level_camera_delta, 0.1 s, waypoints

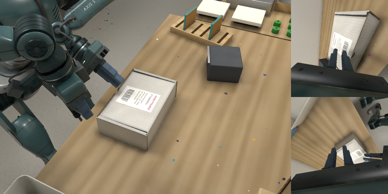R -140 459 412, 22 97 9, -59 6 81, 20. L -84 538 595, 75 57 -33, -52 82 24, 14. Base. Camera 660, 0 71 70, 100 0 0

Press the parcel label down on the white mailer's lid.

R500500499 L528534488500501500500 B500500500
